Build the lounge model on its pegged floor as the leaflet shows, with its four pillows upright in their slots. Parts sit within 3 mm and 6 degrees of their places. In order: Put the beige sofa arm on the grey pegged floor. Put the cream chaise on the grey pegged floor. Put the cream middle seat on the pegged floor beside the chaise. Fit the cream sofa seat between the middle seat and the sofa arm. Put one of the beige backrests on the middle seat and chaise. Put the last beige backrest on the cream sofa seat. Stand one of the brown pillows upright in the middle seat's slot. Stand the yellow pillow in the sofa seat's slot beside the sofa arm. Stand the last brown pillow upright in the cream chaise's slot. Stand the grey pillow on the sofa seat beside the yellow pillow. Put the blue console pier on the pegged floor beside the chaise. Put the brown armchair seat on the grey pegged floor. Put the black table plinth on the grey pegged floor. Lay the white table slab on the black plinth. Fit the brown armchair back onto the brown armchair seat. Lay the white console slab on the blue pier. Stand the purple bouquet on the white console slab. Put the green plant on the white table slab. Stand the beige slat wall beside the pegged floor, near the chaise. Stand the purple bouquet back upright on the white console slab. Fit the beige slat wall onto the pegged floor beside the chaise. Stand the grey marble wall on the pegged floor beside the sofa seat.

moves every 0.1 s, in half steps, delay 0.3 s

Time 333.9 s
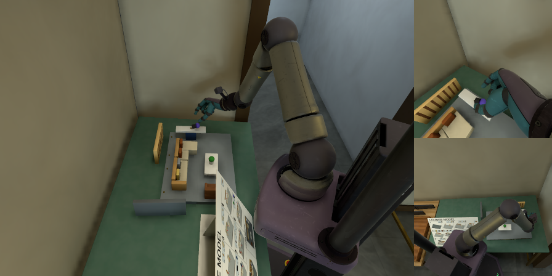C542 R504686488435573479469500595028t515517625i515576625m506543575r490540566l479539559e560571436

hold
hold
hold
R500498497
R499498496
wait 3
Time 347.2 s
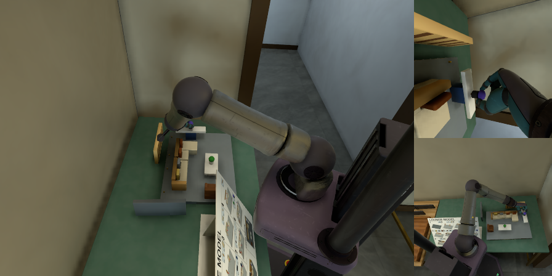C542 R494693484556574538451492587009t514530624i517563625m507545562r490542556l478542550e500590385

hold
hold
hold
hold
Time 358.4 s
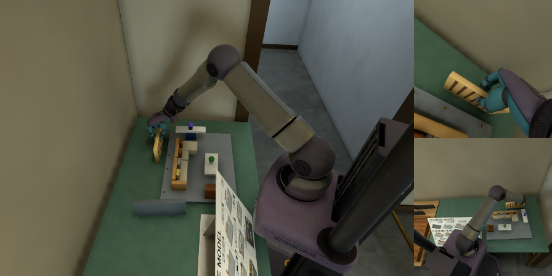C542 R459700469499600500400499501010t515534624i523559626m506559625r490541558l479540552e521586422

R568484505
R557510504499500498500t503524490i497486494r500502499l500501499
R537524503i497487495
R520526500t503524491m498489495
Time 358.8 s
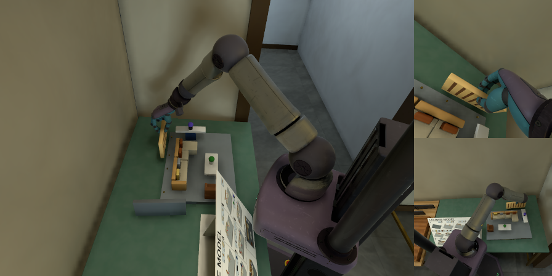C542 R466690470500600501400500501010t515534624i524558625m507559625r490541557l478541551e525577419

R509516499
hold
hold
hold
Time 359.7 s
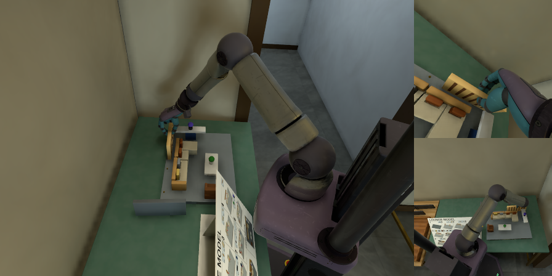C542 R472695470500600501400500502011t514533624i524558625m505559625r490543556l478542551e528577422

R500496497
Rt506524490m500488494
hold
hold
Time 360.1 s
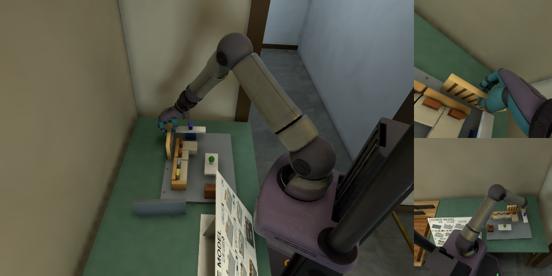C542 R471695471500600502400500504010t513534624i524558625m505559625r490543556l478542551e527577422

R502498496
hold
R499496496t506526489i497486494
R499492496
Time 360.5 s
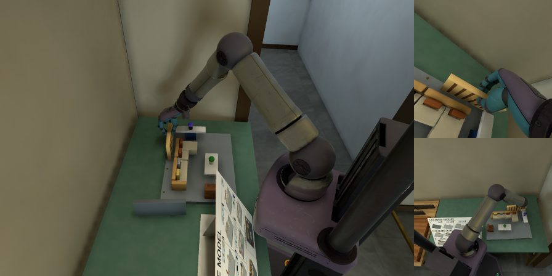C542 R471695470500600501400500504010t514533624i524558625m505559625r490543556l478542551e528577422

R499488496501500502500
R503490498505504507500
R507494495507508510500t504527489i498484494m500488494
R508500497506508508500
R505504497
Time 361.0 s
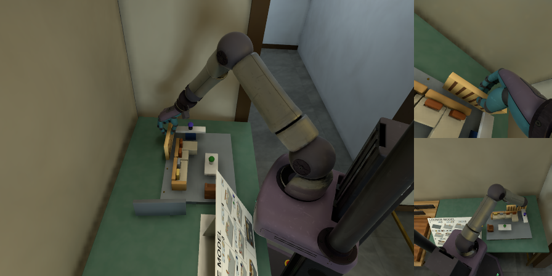C542 R471694470500600501400500504010t515534624i523559625m505559625r490543556l478542551e528576421

R502506499
R500510497
R502510499
R504496499t504526490i497485494
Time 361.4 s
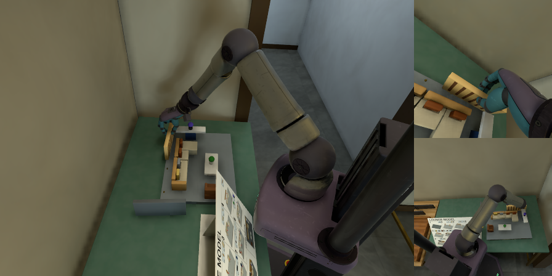C542 R472694470496600505400495507010t515534624i524559626m506559625r490543556l478542551e531574423

R504496499
hold
R502498499
hold
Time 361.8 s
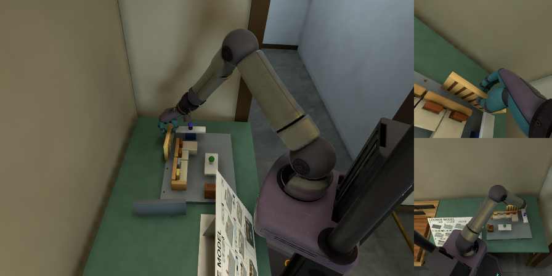C542 R471695469495600505400495508010t515534624i523559626m506559625r490543556l478542551e531575423

hold
R502496499
Rt504524490m499489495
R501494502500496500500i498486494
R502494503500490500500
R503498505499488498500
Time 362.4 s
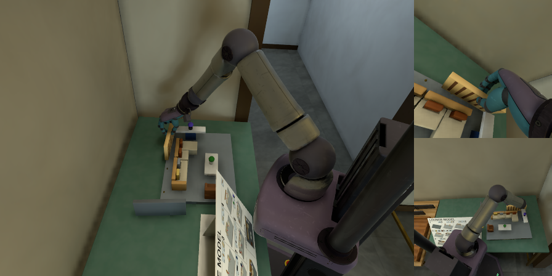C542 R472694469496600505400495507010t515534624i523559626m506559625r490543556l478542551e531575423

R502504503
R501508502t504526490i498485494
R502510499
R502510499
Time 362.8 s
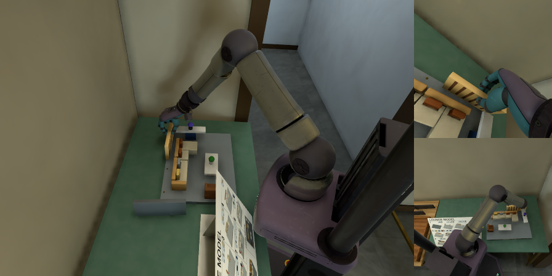C542 R472694470496600504400496502010t515534624i523559625m505559625r490543556l478542551e531575423

R502510499
R502510499
Rt502525490
hold
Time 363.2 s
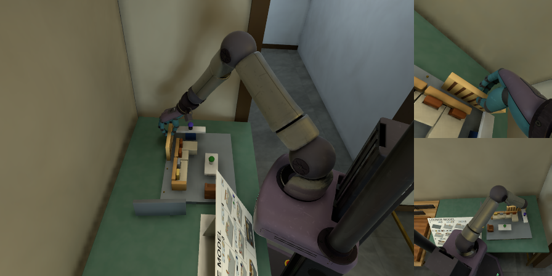C542 R472696470496600504400496502010t515533624i524558625m505559625r490543556l478542551e530577424

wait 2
Rt502518493i498489496m500492496
Rt500506498i499496499m500497499
Rt500499500i500501500m500501500
Rt500497500i500504500m500504500
Rt500496500i500506500m500505500
R502500499t500495500i500508500m500507500r500498504l500498504
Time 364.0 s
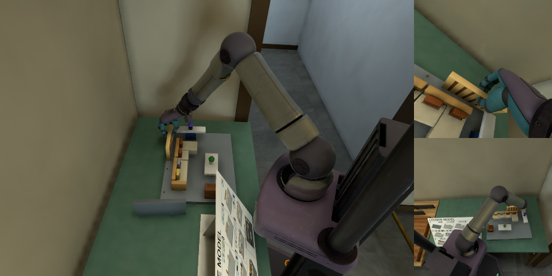C542 R472697470496600504400496502011t515532624i524558625m505559625r490543556l478542551e530578425

Rt500497500i500505500m501504500r500499503l500499503
Rr500498507l501498506
Rr500500504l501500503
Rr500500504l500500503
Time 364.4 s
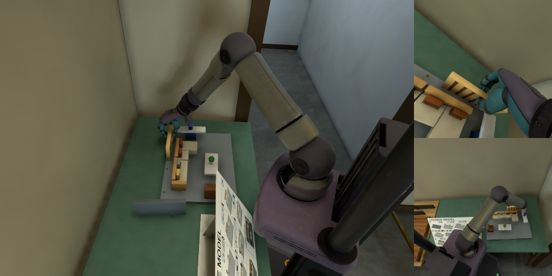C542 R472697470496600504400496502022t515528624i524565625m505564625r490542557l478541551e530578425

Ri499500500r500500502l500500502
Rr500500502
hold
Rr500499501l501500501
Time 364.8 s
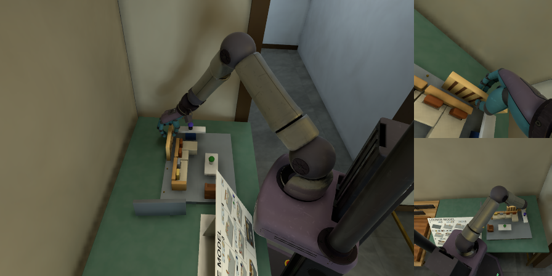C542 R472697470496600504400496502025t515526624i524567625m506566625r490541563l478540557e530578425

Rr500499501
Rr500499501
Rl500499501
hold
R500498497
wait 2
R503478498
R502458496500498500500
R503444483500488500500
R503446466500476500500t500495500i500505500m500506500
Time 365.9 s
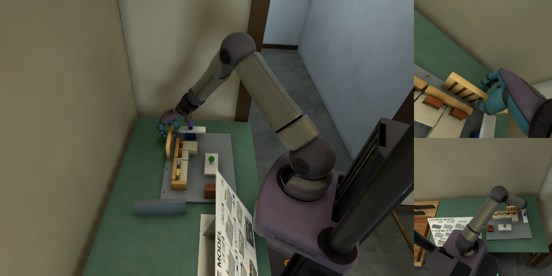C542 R471697470496600504400496502025t515526624i523567625m506566625r490540566l479539560e530578425

R502458444500466500500
R500468428499460498500
R501480418499456498500e494482475
R501488416499456498500
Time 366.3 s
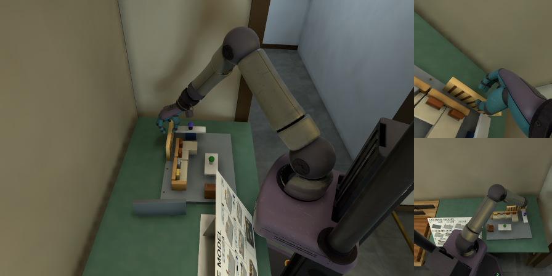C542 R472689468496600504400496495027t515526624i523568625m506568625r490540566l479539560e532572421

R501496413499456498500
R501498413499456498500
R500498411499454498500
R500500411499454498500
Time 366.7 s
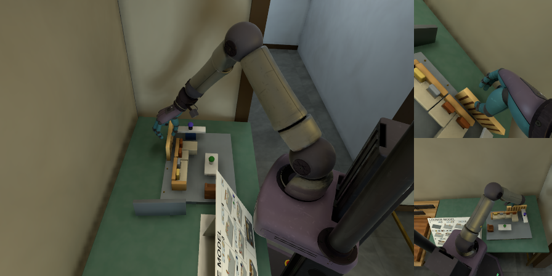C542 R471685454496600503405497470036t515522624i523572625m506572625r490540566l479539560e532568417

R500500414499454498500
R500500414499456498500
R501498413499456498500e480498472
R501498413499456498500
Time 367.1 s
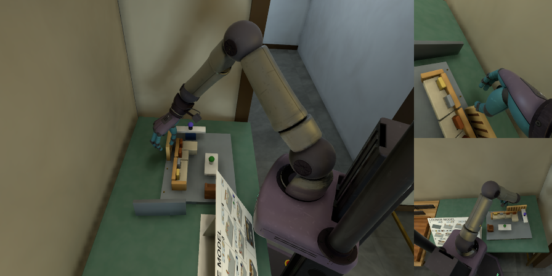C542 R471685439496600501417498445036t515522624i523572625m506572625r490540566l479539560e531566413

R501500413499454498500
R500500414499456498500
R501500413499456498500
R501500413500456497500
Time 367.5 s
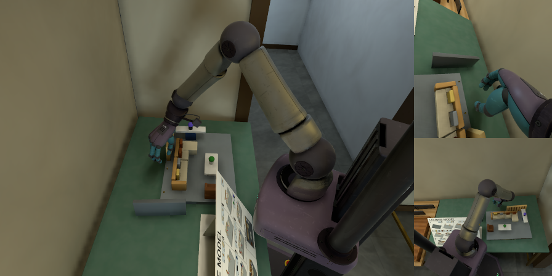C542 R471685423497600500435498424036t515522624i523572625m506572625r490540566l479539560e528565409

R501500413502454499500
R500500411500454500500
R500502414500456500500e473506463
R501508416499456498500
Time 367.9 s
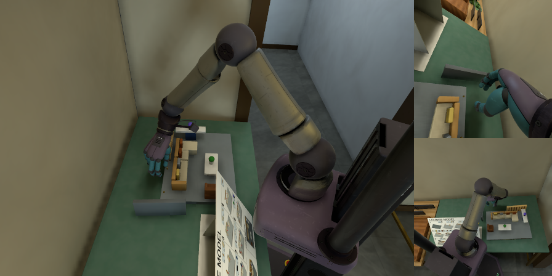C542 R471686408498600499458499409036t515522624i523572625m506572625r490540566l479539560e525565404

R502516427500460497500
R502524442502466499500
R502526464500476500500
R502526482500484500500
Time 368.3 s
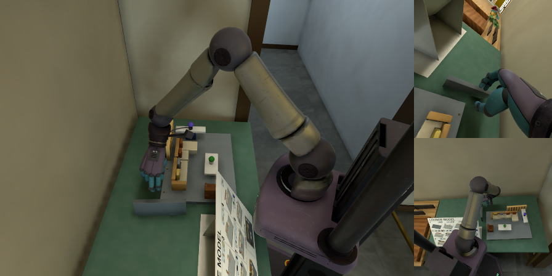C542 R471686392499600499485499401036t515522624i523572625m506572625r490540566l479539560e521566398

R503518493
R503508498500496500500
hold
hold
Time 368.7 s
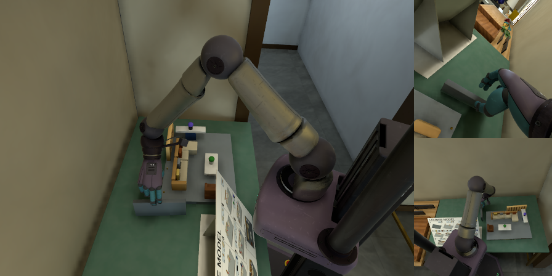C542 R470691384500600500502500400036t515522624i523572625m506572625r490540566l479539560e516569395

hold
hold
hold
R502498503
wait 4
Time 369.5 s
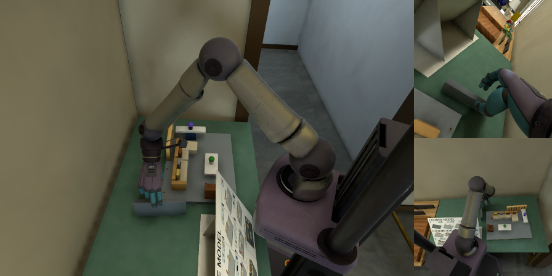C542 R471692384500600500504500400036t515522624i523572625m506572625r490540566l479539560e516570395

R503516500
R504534502t500504500i500496500m500496500
R504546502t501507499i500497499m500497499l500500499
R504546502t500503500i500497500m500496500l501500500
R503538500t500508498i500496499m500497499r500500499l500500499
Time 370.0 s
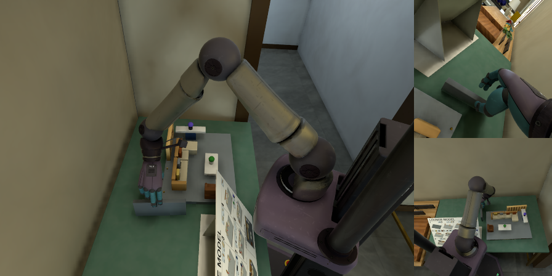C542 R471693384500600500504500400036t515522624i523572625m506572625r490540566l479539560e515570395

R504528499t499499501i500499501m500499501r500500501l500500501
R503516500t500506499i500497500m500498500r500500499l500500499
Rt500497501i500501501m500501501r500500501l500500501
hold
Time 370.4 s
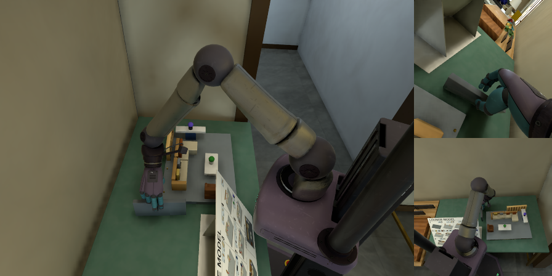C542 R471701384500600500504500400026t515527624i523568625m506568624r490540566l479539559e512576398

Rt500502501i500495500m500496500
Rm500495500
Rt500505500i500494500m500495500
Rt500505500i500495500m500495500
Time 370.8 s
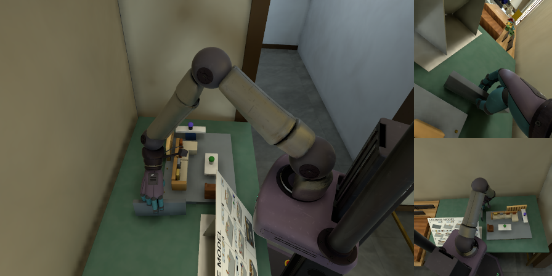C542 R471703384500600500504500400025t515528624i523567626m506568625r490540566l478539560e511577398

Rt500505500i500495500m500495500
Rt500499500i500499500m500495500
Rt500507498i499496499m500498499r500500499l501500499
Rt502518494i499491497m499494497r500500497l501500498
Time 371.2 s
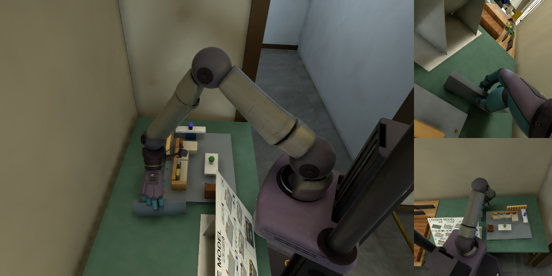C542 R471703384500600500504500400015t515532625i524561626m506562625r490540566l478539560e511577398

Rt503528489i498487495m499491495l501500497
Rm499489495r500500497
Ri497485495r500500497l501500497
Rm500488495r500500497
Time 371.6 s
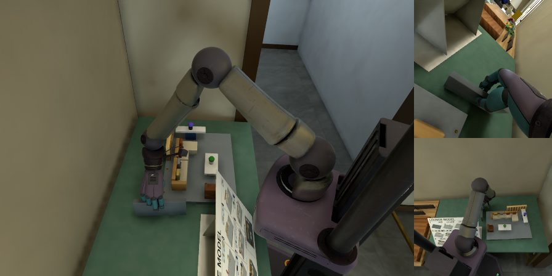C542 R471703384500600500504500400012t515533625i524559626m506560625r490540565l479539559e512577398

Rr500500497l500500498
Rt503524491m500489495r500500497l500500498
R504496502t502522492i498487495m499490496l500500498e497498492
R504478502t502521492i498488495m499491495r500501497l500501498
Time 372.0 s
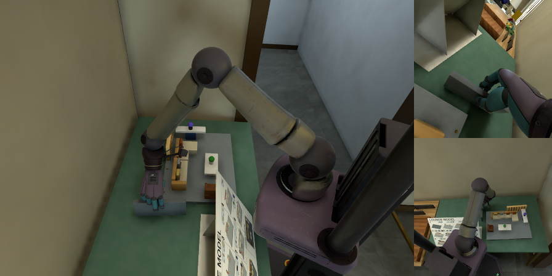C542 R471703384500600500504500400010t515534624i524559626m506559625r490540562l480539556e511577398

R503460500500504500500t502520493i498489496m499492496
R501456502500514500500t502519493l500501499
R502462506500526500500r499501499l500501499
R503472510500536500500t502520493
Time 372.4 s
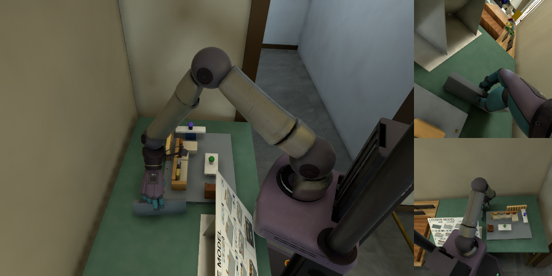C542 R471702384500600500504500400011t515534624i524559626m507559625r491540558l479539553e512576398

R502476513500542500500
R503482515500546500500t502521492i498488495m499491495r500502499l500501499
R503482518500546500500
R504486519500546500500e525478504
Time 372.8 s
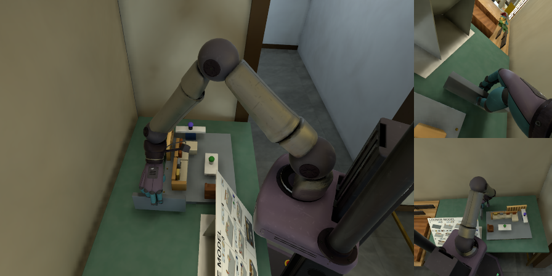C542 R471695385500600500490500400011t515534624i524559626m506560625r490541557l478541552e516571397

R502486520501546502500t503523491i498487495m500490495e524478503
R504490522501546502500t504525490i497486495m500489495e522480504
R504490522501546502500t504526490
R504492522500546500500
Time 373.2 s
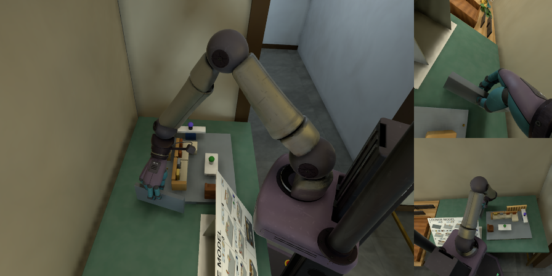C542 R471693388500600500463500407011t515534624i524559626m506560625r490543556l478542551e521566399

R504490522500546500500t503525490
R504492522500546500500
R502492520500546500500t503524491
R504494522500546500500
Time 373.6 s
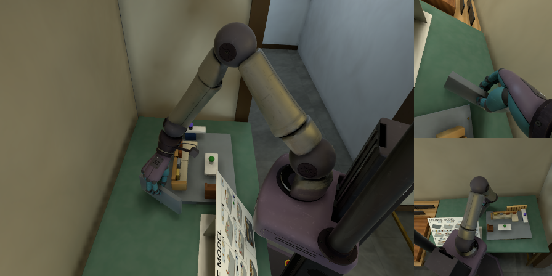C542 R471691392500600500438500421010t515534624i523559626m507560625r490543556l478542551e525563400

R504496522500546500500
R504496522501546502500t503523491i498487495m499490496e519490506
R504494522501546502500e516490501
R504496522500546500500
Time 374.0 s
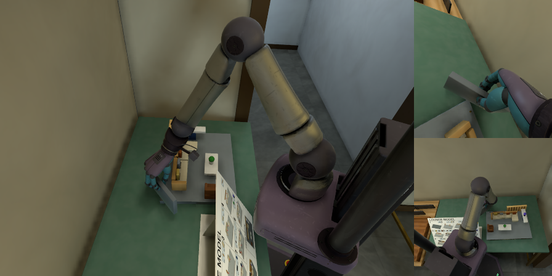C542 R471690396500600500418500442011t515534624i523559626m507560625r490543556l478542551e529560402

R504496522500546500500t503522492
R502496523500546500500
R503496525500546500500
R504496546501538502500
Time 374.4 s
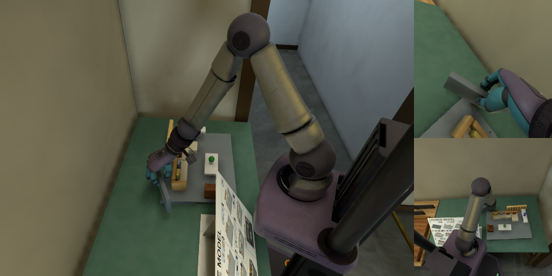C542 R471690400500600500405500468011t515534624i523559626m506560625r490543556l478542551e532558402

R503500569501528502500
R503506586e509516547
R505516585500508500500e511524563
R504524564
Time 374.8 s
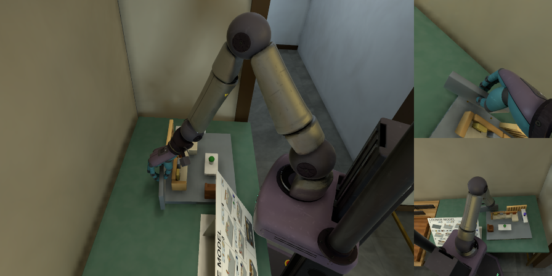C542 R471690404500600500400500494011t515534624i523559626m506560625r490543556l478542551e531557398

R503528535
R502520513
hold
hold
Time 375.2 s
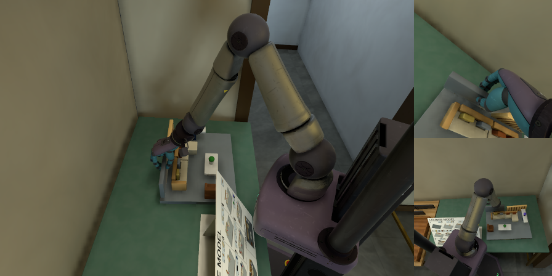C542 R472692419500600500400500502011t515534624i523559626m506560625r490543556l478542551e532560406

hold
hold
hold
R502500499
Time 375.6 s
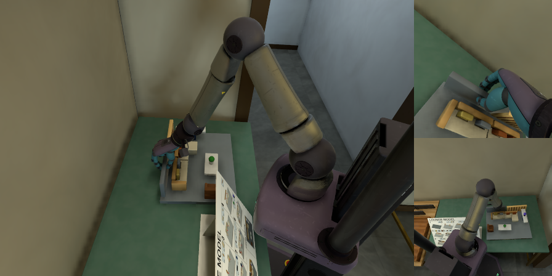C542 R472695420500600500400500501011t515534624i523559626m506560625r490543556l478542551e530562408

hold
hold
R503498498
hold
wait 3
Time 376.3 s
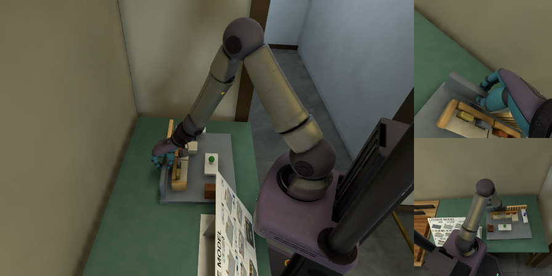C542 R472695420500600500400500502011t515534624i523559626m506560625r490543556l478542551e530563407

R500502500497500500500
R500506500
R500508500
R502510499
R502510499
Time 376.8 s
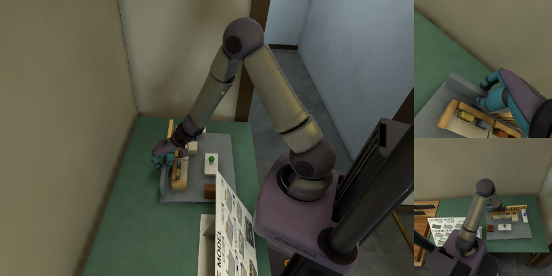C542 R471696420500600499400500502011t515534624i523559626m506560625r490543556l478542551e530563408

R503510500
R501510502
R503508500
R503498500
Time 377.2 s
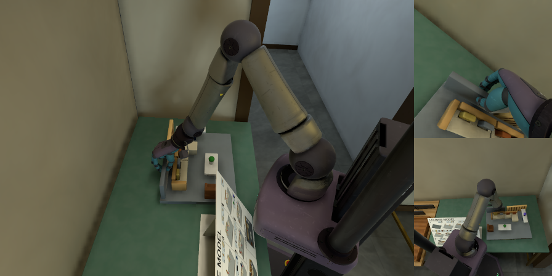C542 R471698420500600499400500501011t515534624i523559626m506560625r490543556l478542551e529564408

hold
hold
hold
hold
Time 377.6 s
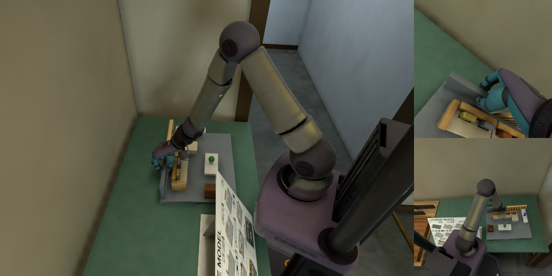C542 R471698420500600499400500502011t515534624i523559626m506559625r490543556l478542551e528565408

hold
Rt503519493i499489496m500492496
Rt501509497i500495498m500496498
Rt500499500i500501500m500501500
Rt500498500i499503500m500503500
Rt500496500i500504500m500504500
Rt500494500i500508500m500507500r500498502l500499501
Ri500506500m500505500r500498506l501498505
Rt500498500i500503500r500500505l500499504
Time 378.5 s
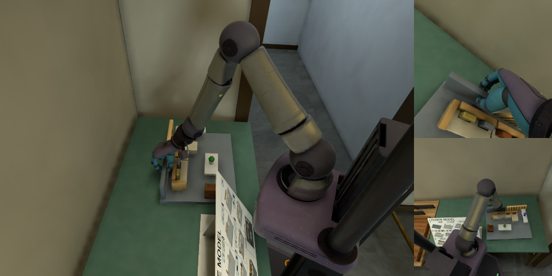C542 R471698420500600499400500502015t515531625i524561626m506561625r490543556l478542551e528565408

Rr500499503l500499503
Rr500500502l500500502
Rr500500502
Rr500500502l501500502
